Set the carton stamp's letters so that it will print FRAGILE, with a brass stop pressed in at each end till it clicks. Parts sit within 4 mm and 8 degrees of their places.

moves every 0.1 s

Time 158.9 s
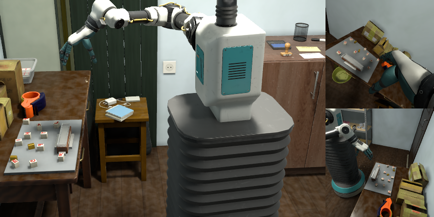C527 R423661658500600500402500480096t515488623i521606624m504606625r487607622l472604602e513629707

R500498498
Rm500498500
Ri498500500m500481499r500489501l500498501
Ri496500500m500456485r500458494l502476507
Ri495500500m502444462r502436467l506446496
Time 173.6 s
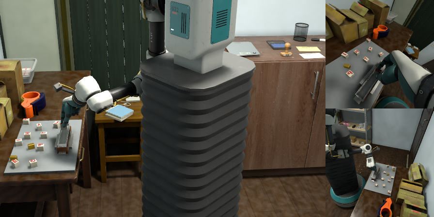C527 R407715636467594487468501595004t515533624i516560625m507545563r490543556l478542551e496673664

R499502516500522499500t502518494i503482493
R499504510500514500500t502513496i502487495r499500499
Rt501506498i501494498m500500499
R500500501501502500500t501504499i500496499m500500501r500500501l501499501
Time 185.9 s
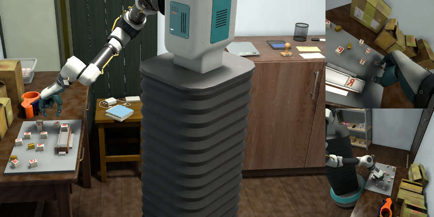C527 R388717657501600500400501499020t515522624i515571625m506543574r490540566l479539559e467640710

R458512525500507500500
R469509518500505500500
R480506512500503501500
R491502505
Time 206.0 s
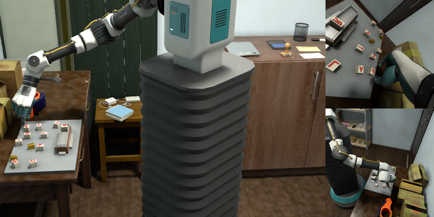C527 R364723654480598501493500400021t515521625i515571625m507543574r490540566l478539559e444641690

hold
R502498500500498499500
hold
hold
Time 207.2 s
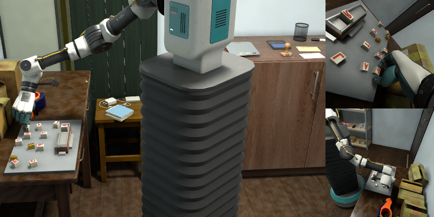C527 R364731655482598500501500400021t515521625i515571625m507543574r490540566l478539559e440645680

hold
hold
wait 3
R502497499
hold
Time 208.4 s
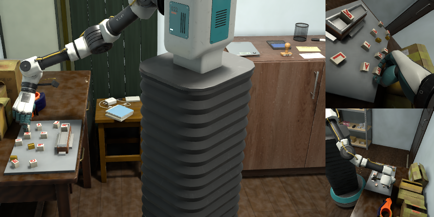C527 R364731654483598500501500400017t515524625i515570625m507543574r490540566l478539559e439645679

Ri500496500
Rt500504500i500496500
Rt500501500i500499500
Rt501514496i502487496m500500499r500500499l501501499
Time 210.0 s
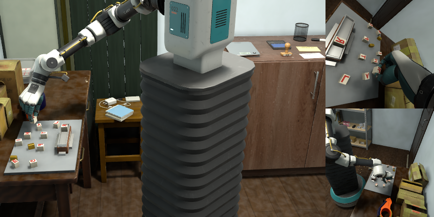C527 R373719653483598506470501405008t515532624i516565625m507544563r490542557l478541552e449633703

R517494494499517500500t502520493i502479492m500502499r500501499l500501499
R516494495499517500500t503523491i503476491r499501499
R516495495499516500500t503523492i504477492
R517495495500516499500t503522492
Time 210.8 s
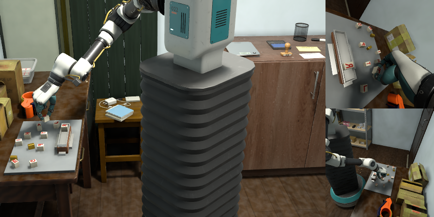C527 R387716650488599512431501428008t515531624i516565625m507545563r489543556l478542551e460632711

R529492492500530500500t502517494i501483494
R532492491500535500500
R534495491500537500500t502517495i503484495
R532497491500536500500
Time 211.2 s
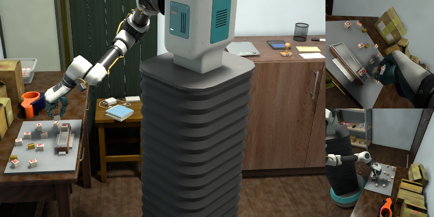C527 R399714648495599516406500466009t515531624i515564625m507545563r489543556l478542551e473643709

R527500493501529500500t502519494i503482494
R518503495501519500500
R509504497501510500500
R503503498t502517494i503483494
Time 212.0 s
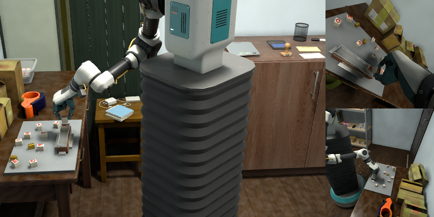C527 R406715647498599517401500490009t515531624i516564625m507545563r489543556l478542551e487657699

Ri502482494
R500500498t502519494
R499500497
Rt502518494
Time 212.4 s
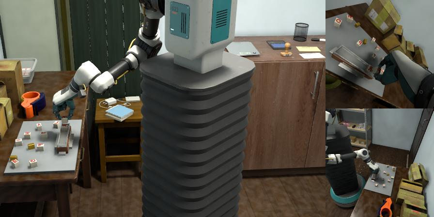C527 R406715646498599517401500490009t515531624i515564625m507545563r489543556l478542551e487657698

R499499498
hold
Rt502517494i503483494
R500499499
R500501499
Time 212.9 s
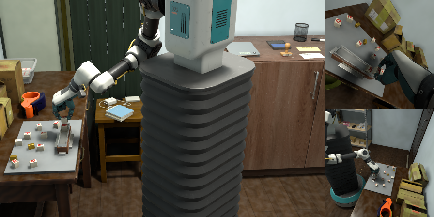C527 R406715646498599517401500490009t515531624i515564625m507545563r489543556l478542551e487657698

R500503500500498500500t502520493i503481493
R500505500t502523492i503479492
R500507500i504478492
R500509498
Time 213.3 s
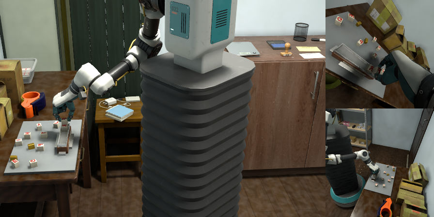C527 R406718647498599517401500488009t515531624i516564625m507545563r489543556l478542551e487657698

R500510497i504479492
R500508497
R500507497
R500505498
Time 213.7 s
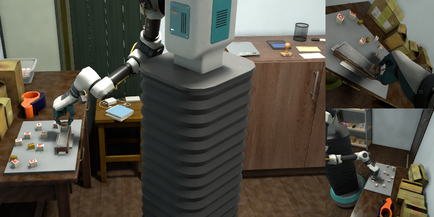C527 R406722646498599517401500488009t515531624i517564625m507546563r489543556l478542551e489660695

R500504498
R500502499
Rt504522492
hold
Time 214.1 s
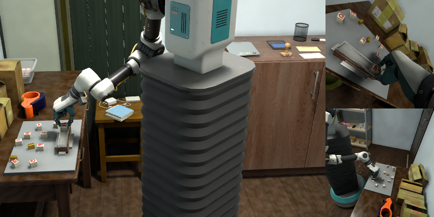C527 R406722646498599517401500488009t515531624i517564625m507546563r489543556l478542551e489660694

hold
Rt502514496i501487496
Rt500502499i500498499
Rt499498500i500502500
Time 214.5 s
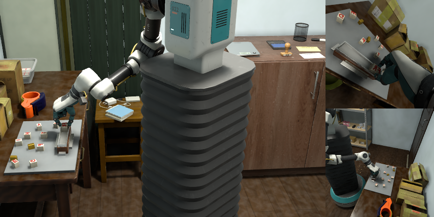C527 R406722646498599517401500488010t515530624i516565625m507546563r489543556l478542551e489660694

Rt500496500i501504500
Rt500493500i501506500m500499502r500499501l500499501
Rt500492500i499507500m500499505r501497503l500500503
Rt500495500i499503500m500499506r500498506l500499504
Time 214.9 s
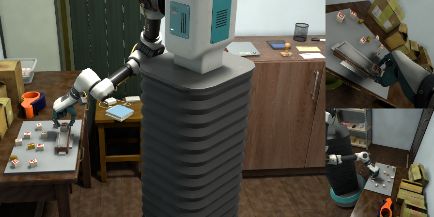C527 R406723646498599517401500488020t515523624i516572625m507544566r490541558l478541553e489660694

Rm499500506l501497504
R500497498m499500506r500500503l501498505
R500493498i499500500m500499505r500500502l501500503
R498488500500502500500m500500502r500500502l500501503
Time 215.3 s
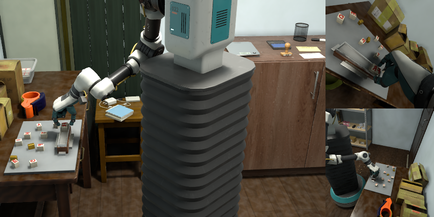C527 R406721646498599517401500488021t515522624i515572625m506544573r490540562l478540558e489660695

R494484502500508500500m500500502r500500502l500500502
R487485505498517500500r500500502
R478490508497527500500r500500502
R472495511496534500500r500500502
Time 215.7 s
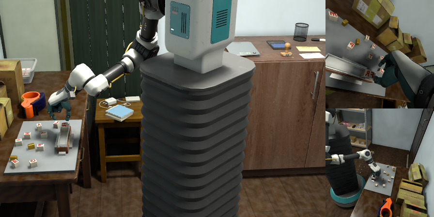C527 R400717648502599514401500513021t515522624i515572625m506544574r490540565l478539559e484660694

R469498511496538501500l501500500
R469500512496538502500
R470503512496538502500
R471506513496538503500
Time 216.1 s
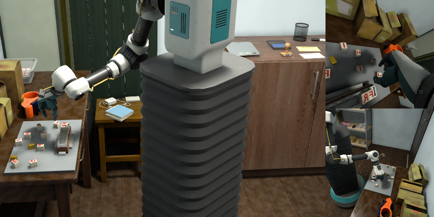C527 R388718653505600505420501560021t515522624i515572625m506544574r490540566l479539559e473663684

R472509512497537503500
R474511511498535503500
R478510509499530503500
R483507507499523503500
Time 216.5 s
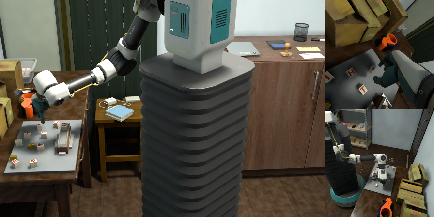C527 R378723657503600500453501588021t515522624i515572625m506544574r490540566l479539559e462664672

R490504504499515503500
R494501502500509502500
hold
hold
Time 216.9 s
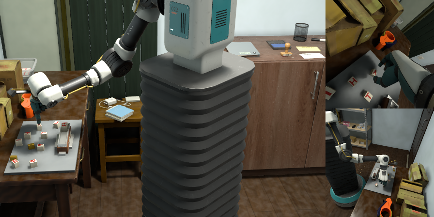C527 R376724658501600500464500593021t515522624i515572625m506544574r490540566l479539559e458664667

R501499500500500500500
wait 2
R501501500
R501506500500499500500
R502511500
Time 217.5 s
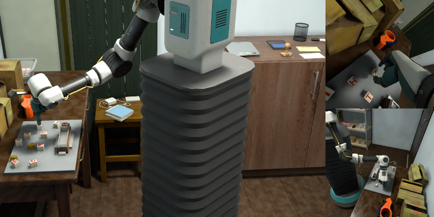C527 R376726658501600500463501593021t515522624i515572625m506544574r490540566l479539559e459664667

R501514499500499501500
R501512499
R501509499
R501504499
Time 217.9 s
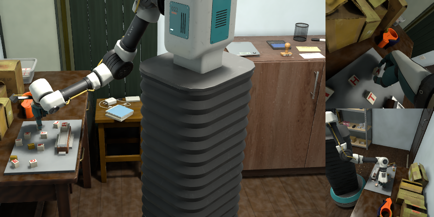C527 R376730658500600500463500593021t515522624i515572625m506544574r490540566l479539559e459665664

hold
R500499500
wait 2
R501498499
hold
R502498500
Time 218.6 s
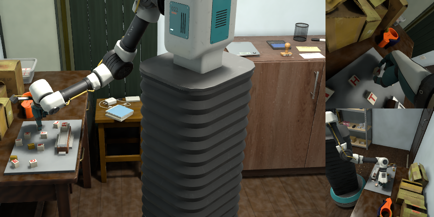C527 R376731658500600499463500593021t515522624i515572625m506544574r490540566l479539559e459665664

hold
hold
hold
Rt500504500i500492500
hold
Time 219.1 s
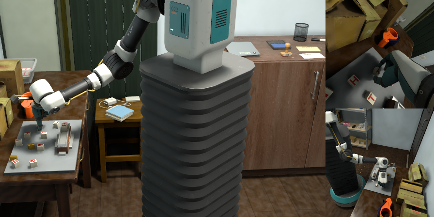C527 R376731658500600499463500593020t515522624i515571625m506544574r490540566l479539559e459665664

Rt500504500i500496500
Rt500503500i500497500
Rt500503500
Rt500503500
Rt500504499i500496499
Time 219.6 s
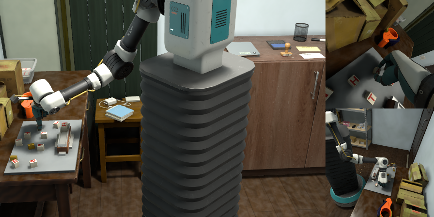C527 R376731658500600500463500593012t515528624i515565625m506544574r490540566l479539559e459665664

Rt502525492i504476491m500500498r500500498l500500498
Rt505541480i508460478m500500497r500500497
Rt506544476i509458474m500500497l501500497
R501496499t506542478i509460476m500500497r500500497
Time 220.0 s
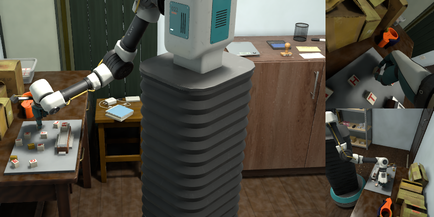C527 R376731658500600500463500593007t515531623i516563625m506544571r490540563l479539557e459665664

R501491499t505537482i508463480m500500497r500500497l501501498
R502484499500499500500t504532486i506466484m500500497l500500498
R504476497500495500500t503526490i505472488m500500497r500500497l500500498
R510472493500488500500t502519494i504480493m500500497l500500498
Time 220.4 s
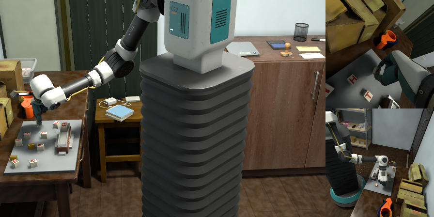C527 R377725657500600499459500591008t515531624i517563625m506544567r490540560l479540554e460664667

R519474486500478500500t501513496i501485495m500500497r500501497l500501498
R527479481500469500500t501508498i500490497m500500497l500501498
R531482477500463500500t501506499i499492498m500500497r500501498l500501498
R532484477500462500500t501508498i501492498m500501498r500501498
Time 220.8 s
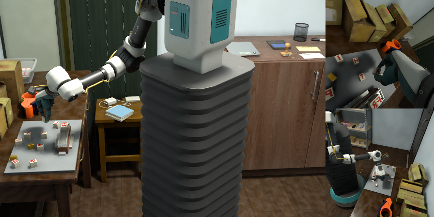C527 R387717651500600500426500568010t515528624i515563625m506544564r490541557l478541552e470664680

R531486477500462500500t502512497i502488497l500501499
R532489476500461500500i502489497m500501499r500501499
R531494476500461500500t502513497i502488497r499502499
R530498477500464500500t501512497
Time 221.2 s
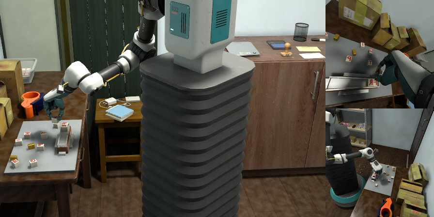C527 R399714642500600500403500523010t516529624i516563625m506545563r490542556l478542551e481661691

R526500480500468500500t501511497i501490497
R520501483499475500500t501508498i501492498
R513503489499483500500t501506499i501494498m500500501
R507504493500491500500t500504499i500495499m500499502r500500502l501499501
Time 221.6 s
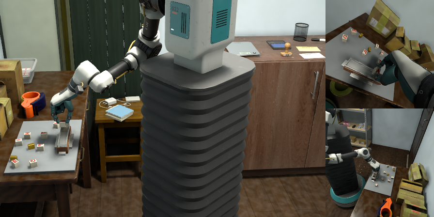C527 R406715637500600500400500492011t516529624i515563625m506545563r490543556l478542551e487658696

Rt500504499i500496499m500499503r500499503l501499502
R501500498500499500500t500505499i500495499m500499504r500499503l501499503
Rt500504499r500499502
Ri501495499
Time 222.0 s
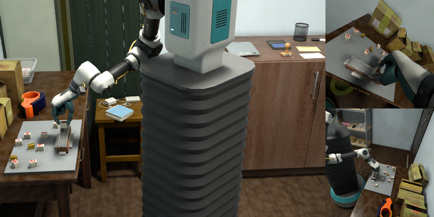C527 R407715637500600500400500490010t515528624i515564626m506544567r490542559l479541554e488658697

Rr500500501
Rm500500501
Rt500505499
R499500498i500494498
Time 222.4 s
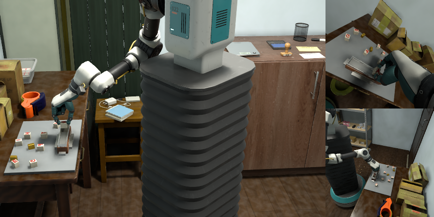C527 R407715637500600500400500490010t515528624i515564626m507544568r490542560l479541554e487658697

hold
Rt501506499
Rt501509498i501492498m500500499r500500499l500500499
Rt501513496i502488496m500501498r500500498
